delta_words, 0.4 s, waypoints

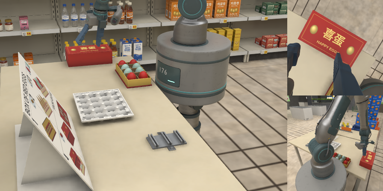R -211 568 1751, -14 98 13, 86 6 51, 88. Base. Camera 673, 1 43 90, 100 -2 0

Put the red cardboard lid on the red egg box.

R left 37 down 3 away 45 tipnear 12 ccw 12 tipleft 23
